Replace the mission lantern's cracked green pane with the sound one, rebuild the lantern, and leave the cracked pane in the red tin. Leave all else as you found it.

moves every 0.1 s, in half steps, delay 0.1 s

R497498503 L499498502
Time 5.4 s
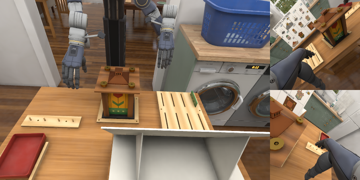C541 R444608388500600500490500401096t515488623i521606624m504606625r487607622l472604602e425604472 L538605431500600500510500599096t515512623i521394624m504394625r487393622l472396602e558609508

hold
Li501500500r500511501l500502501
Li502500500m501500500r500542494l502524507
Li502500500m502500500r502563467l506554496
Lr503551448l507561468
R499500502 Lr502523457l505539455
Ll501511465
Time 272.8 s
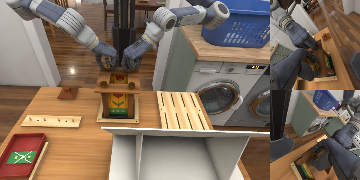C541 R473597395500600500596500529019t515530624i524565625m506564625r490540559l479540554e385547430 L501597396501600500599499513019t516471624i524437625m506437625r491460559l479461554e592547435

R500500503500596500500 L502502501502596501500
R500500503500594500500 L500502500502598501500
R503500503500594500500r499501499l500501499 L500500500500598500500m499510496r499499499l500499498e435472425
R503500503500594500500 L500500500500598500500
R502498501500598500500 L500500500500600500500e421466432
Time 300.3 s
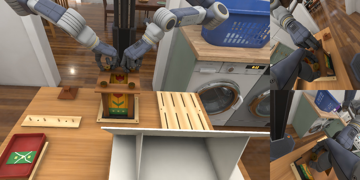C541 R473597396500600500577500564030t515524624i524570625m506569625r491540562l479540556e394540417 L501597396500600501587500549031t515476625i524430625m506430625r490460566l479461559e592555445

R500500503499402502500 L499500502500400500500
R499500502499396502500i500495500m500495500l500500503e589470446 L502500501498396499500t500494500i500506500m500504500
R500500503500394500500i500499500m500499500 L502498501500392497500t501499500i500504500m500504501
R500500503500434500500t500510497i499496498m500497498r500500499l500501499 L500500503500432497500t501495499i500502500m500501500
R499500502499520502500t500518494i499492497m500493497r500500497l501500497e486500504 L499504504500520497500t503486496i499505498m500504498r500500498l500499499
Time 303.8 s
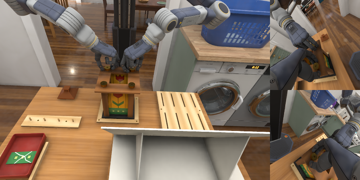C541 R473597396500600500582500557030t515524624i524570625m506569625r491541560l478540554e392540419 L501597396500600500591500542031t515476625i524430625m506430626r490460566l479461559e592554444

R499500502499404502500t501508498i499497499m500497499r499500505l501499504 L499500502500404497500i500502500m500502500
R499500502499398502500t501513497i499494499m500494498r499500500l500501500e588470442 L499500502500398497500t500496500i500503500m500504500
R499500502500394500500t502517496i499492499m500492498r500500497l501500497 L499500502498394499500t500494500i500505500m500505500
R500498503502398501500t501517495i499493498m500493498r500500497l501500497e587468459 L500500503498396499500t500499500i500505500m500505500
R501498506500434503500t500517495i499493498m500493498r500500497l501501498 L502500504501432498500t501497499i500501500m500501500
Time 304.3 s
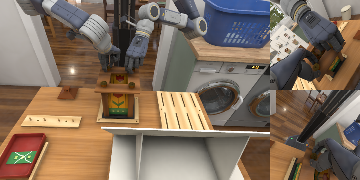C541 R473598395501600500501500600020t517530623i523565624m506565624r490540562l479539556e414533405 L501597395499600500519500598025t514474625i524434625m506435626r490460566l479461559e571575453

R501500506499476502500t500518495m500493498r500500497l500500498 L501502506503476497500t502492498i500501499m500502499
Rl500500498 L501504506501496496500t502484496i499504499m500505498r500500497l500499498
Rr500501497l500500498 Lt502482495i499506498m500506497l501500497
Rt499518494l500501498 Lt502481494i499507498m500507497r500500497l501499497
R501500506500506500500r500501498 L502500501500506500500t503479493i499508497m499508496r500500497l501499498
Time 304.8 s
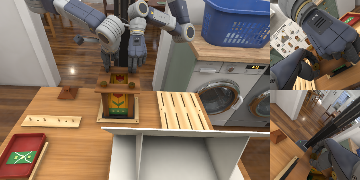C541 R473597395500600500481500598019t517530624i523564624m506564624r490541558l479540553e417532404 L501597396500600500498500600020t514471624i523436625m506436625r490460563l479461557e567577452

R501500506500542500500 L500500500500542500500t502482494i499507498m499507497r500500497l501499498
R501500506500584500500r500501499l500501499e435522527 L500500500500584500500t502480494i499508498m499508497r500500497l500500498e589450492
R501500506500604500500 L500500503500604500500t502479493i499507498r500500497l500500498
R501500506500608500500e412530552 L500502503500606500500l500500498
R501500506498602499500i499494499m500493497r500501499 L500502503500600500500t501480493r500499498l500499498
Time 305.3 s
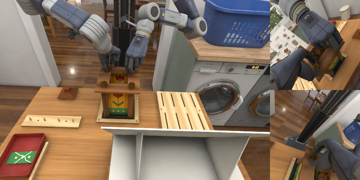C541 R473597395499600500542501591019t516530624i523564624m506564624r490542557l478541551e400537412 L501597396501600500558499582018t516470624i524437625m505437624r490460559l479460553e587562448

R502500504500596497500e424526562 L500500503502594501500
R502498504501594498500 L500500503502592501500e522428444
R502500504500594500500 L502500501500592503500t500481494i499509497r499499499l500499499
R503500503498592499500 L499500502500592503500
R502500504498590499500e460524563 L499500502502592501500
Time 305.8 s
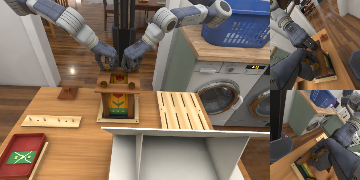C541 R473598396499600500597501523019t515530624i523564625m506565624r490543556l478541551e383543429 L501597395501600500600499506018t517469624i524436625m505437624r490459557l478459551e592545433

R500500503498590499500e479542565 L500500503502592501500t498482494m501507497r500499499
R502500501500590500500 L500500503502592501500
R502500501500592500500e513562554 L499500504500592500500t496484495i498508498m501506498r500498499
R502500501498592499500t503518494 L499500504500592500500t495482494i498509497m500507497
R502500501497598500500 L502498504500598500500e422472437
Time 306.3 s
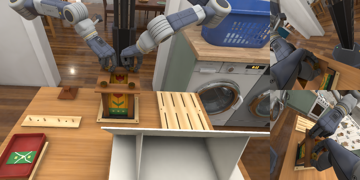C541 R473598396500600501580500440019t514531623i523564625m506565624r490543556l478541551e383558446 L501597395500600500569500427018t519470624i523436625m506438624r490457556l478458551e576540416

R501498498499604502500t503513496i499496499m500494498 L502500504500604500500t495487496i499507498m500504498
R501498498499608502500t501504499i500499499m500498499 L502500504500608500500t498496499i500502500m501501500e412468450
R500498500499588502500t500499500i500501500m500501500 L500498503500588500500t499501500i500498500m501499500r500501500
R499500502500508503500t501499500i500503500m500503500 L500500503498508499500t498502500i500497500m500498500
R499502502500430503500t502498500i500504501m500503500e427452485 L500500500498428499500t498503500i500496500m500497500e554516525
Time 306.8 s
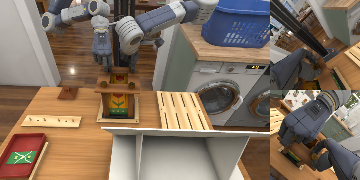C541 R474597396501600500511500401023t512528624i524565624m506566624r490543556l478541551e401574451 L501597396500600500492500400021t521472624i523435625m506436625r490457556l478458551e561534406

R497502503500400503500i500503500 L502500501500398500500t499503500m500497500
R496502505500396503500t501500501i500498501m500498501r500497510l501498508 L500500503500396500500t496500500i501502501m501503501r500502510l501503509e583530554
R497500503500400500500t501499500 L502500501500402500500t496500500m501503501
R497500500500406500500m500497501 L502498501500406500500t497500500i500504500m500504500e569526564
R497502500500408500500t501501500m500501500e481428444 L502498501499408502500t499496499m500502499l500500502
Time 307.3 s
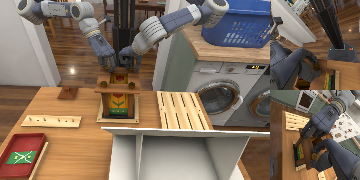C541 R473597396499600500585501448025t515526624i523565626m506566625r490540565l479539558e380550440 L501597396501600501575500434024t515474624i524435626m507436626r490460565l479461559e582542421

R497502500500408500500t501510499i500496499m500497499r500501499 L502500501497410500500t501488497i499505498m500505497r500500498l500499498
R500500500501432498500t502517496i499492497m500493497r500500497l500500497 L502498501499434502500t502480494i499508497m500509496r500500497l501500497e538508546
R500500503501500498500t502521493i499490496m500490496e505514507 L500498503500502500500t502481494i499509497m499510496r500500497l501500497
R500500503500562500500m500492497r500500497e497544549 L500498503500564500500t504481495m499511496r500500497l501500497
R499500502500586500500t501521493i499491497r500500497l501501498 L499498502500588500500i498509497r500500497
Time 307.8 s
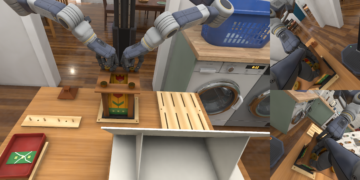C541 R473598396500600500599500484019t515530624i524563625m507564624r490540563l479539557e380549438 L501597395500600500595500468019t515470623i524436625m506437625r490460563l479461557e586542425

R500500503500590500500t504520494m499491497r500500497l501501498 L499498504500592500500t501482494m500509496r500500497l500500498
R500498500497574500500t508519494m499490496r500500497l501501498 L501498506500574500500t496482494i499511497r500500497l500500498
R500498497497540500500t511519494i498493498m499488496r500500497l500500498 L503498505500538500500
Lt493482493i499509497m500507497r500499497l500499498
Rr500501498l500500498
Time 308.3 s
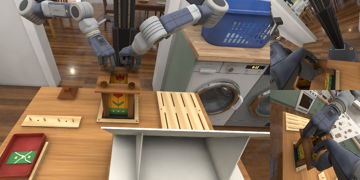C541 R474598396501600500573499432018t514530624i524561624m507566625r490540559l479540553e384559447 L501597395500600500560500420018t521470624i524437625m505439624r490460559l479461553e576540415

Lt493482493
R497498497499520502500 L500500503500520500500t493482494m501507497r500499499l500499499e484488485
R497500497502562501500r499501499l500501499 L500500503500562500500
R498500496500594500500 L502500504501594498500e425468450
R497498495499608502500 L502500504500606497500t492482494r499499499l500499499
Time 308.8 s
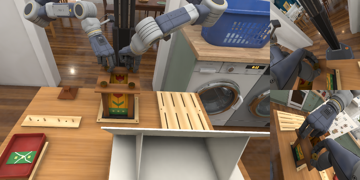C541 R474598396501600501550500413018t514530624i524561624m507566625r490541557l479541552e394569451 L501597396499600500533500406018t519471624i523437624m506438624r490458557l478459552e566535409

R494498498500594503500m499488495r500502499 L497498500500592500500i499506499m500509497
R493500499500552503500 L500498500501550498500
Rt500518494i499496499m499486494
L495500503498502499500
hold
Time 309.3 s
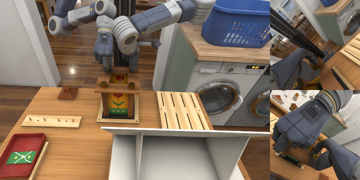C541 R475597396501600500499500400013t518533623i523557624m507566625r490543556l478542551e408577452 L502597395500600501482501402017t518470624i523439625m506436625r490458556l478458551e557533404

R487500500t499510497i499498500m499491497 Lt495489497i500503499m500506498
Rt500502500i500499500m500498500 Lt499498500i500501500m500501500
Rt500499500i500501500m500501500 Lt500501500i500499500m500499500
Rt500498500i500502500m500502500 Lt499502500i500497500m500497500
Rt500497499i500504499m500503499 L496500502t499503500i500496500m500496500
Rt499496499i500504499m500503499 Lt499503500i500496500m500496500
Ri499502499 Lt499503500
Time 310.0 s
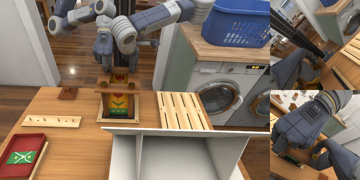C541 R474597396501600500498500400022t520529623i524562624m508569625r490543556l478542551e407577452 L501597395500600500481500402025t518473624i524435625m505433626r490458556l478458551e557533404

Rt499499500m500501500 Lt499502500i500498500m500498500r500501502l500501501
R500500503499482502500t499500500 L500498503500484500500t498501500i500498500r500502506l501503503e510500503
R500500503499440502500m500499500e431466496 L502498501499440502500t498501500r500501505l500501504
R500500503500406500500i500499500 L500500503499406502500i500498500m501500499l501501503
R499500504501396498500t500501500i500499500 L500500503500396500500t499501500r500500502l501500505e583528546
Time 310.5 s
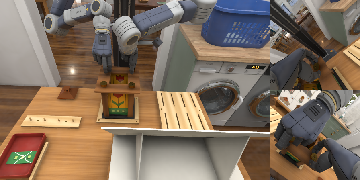C541 R473597395499600500528500404026t518527623i523564624m508570625r490543556l478542551e395570451 L501597395500600500511500401030t516476624i524431625m505430626r490459561l478460554e566536409

R499500504503396500500i500498500 L500498503500398500500t499500500m501500500r500500502
R499500504500402500500 L503498503500402500500r500500502l500500504e576524559
R500498503501406498500m500501501 L503498503500408500500r500500502
R500498503501408498500i500497499m500502501e487434443 L502498504500410500500r500500502
R500500500501410498500i500496499 L500498503499410502500r500500502
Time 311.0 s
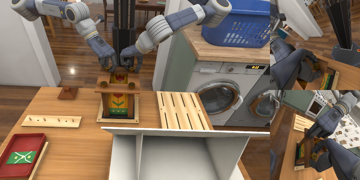C541 R473598396498600500594501467025t518527623i524565624m507569625r490543556l478542551e380547437 L501597395501600500587499451031t515476624i524430625m507430625r490459564l478461559e586542425

R500488503501426498500 L500488503499428502500e541506548
R500468503500462497500 L500468503500464500500e522488518
R485460506t499491501i500508501m499510501r500499502l500498502 L516460503500484500500e520482513
R451470510501502498500t498488501i500515501m499515500r500498506l501498506 L546470506500482500500m499498500e537486540
R420484513500506500500t497489501m499509500r500499504l500498505 L575482512500474500500e550492571
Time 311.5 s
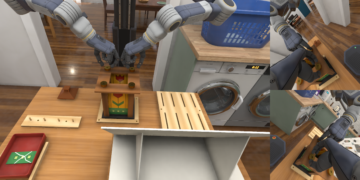C541 R470592396500600500600500508033t518523624i524567625m507575626r490542557l478540552e378542434 L504591396500600500600500495031t515476624i524430625m507431625r490459566l478461560e596541436

R408494516500508500500i500508500m500502499r500497504 L594492514500468500500e551496593
R404504518502508501500r500498503l500500502 L600498513501466498500e545496598
R405510516502506501500t499499500m500498500r500498503 L597500514501468498500e533496596
R409520511500506500500r500500502l501500502 L585500509501472498500e523494583
R414534511r500500502 L563500507501478498500e512494558
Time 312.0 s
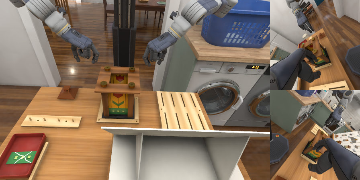C541 R445592400501600499600499501050t515515624i524579625m506580625r490539564l478539558e368542457 L530590399500600500597500526031t515476624i524430625m506430625r490459566l478461560e607540463

R422548511502502501500r500501501l500500502 L539500506500486500500e506496538
R430560510r500501501l500500501 L516500503500494500500e502498514
R436570510r500501501
R440578508499502502500
R448582507
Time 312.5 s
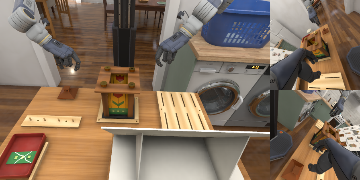C541 R424608402501600500600499499049t515515624i524579625m506579625r490540566l479539559e368547469 L537590399500600500594500534031t515476624i524430625m506430625r490459566l478461560e608539468

R464582507e513524506
R478574505
R490558502
R499538502
R502516501
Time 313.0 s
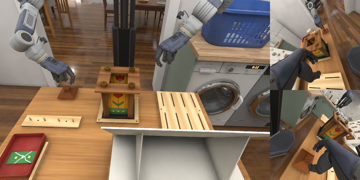C541 R417628403500600500600500499049t515515624i524579625m506579625r490540566l479539559e372553470 L537590399500600500594500534031t515476624i524430625m506430625r490459566l478461560e608539468

hold
R500498503
hold
hold
hold
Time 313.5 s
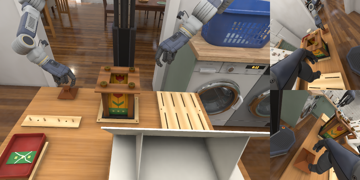C541 R417629403500600499600500498049t515515624i524579625m506579625r490540566l479539559e373554470 L537590399500600500594500534031t515476624i524430625m506430625r490459566l478461560e608539468

R500498500
R500496500
hold
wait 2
R500518503500498500500
R500536503
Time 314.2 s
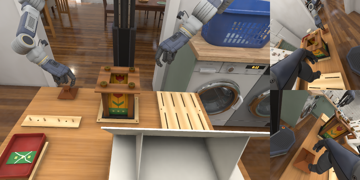C541 R417629403500600499600500499049t515515624i524579625m506579625r490540566l479539559e373554470 L537590399500600500594500534031t515476624i524430625m506430625r490459566l478461560e608539468

R500540503
R500534503e507510488
R499518502e503502490
R499504502
R502500501500500500500
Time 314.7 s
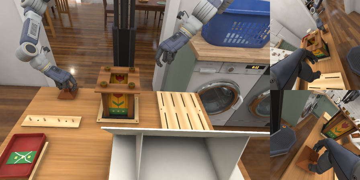C541 R417638403500600500600500499049t515515624i524579625m506579625r490540566l479539559e375556468 L537590399500600500594500534031t515476624i524430625m506430625r490459566l478461560e608539468

Rt500504500i500496501m500496500
Rt500505500m500495500
Rt500505500i500495500m500495500
Rt500504500i500494500m500495500
Rt500504500i500494500m500495500
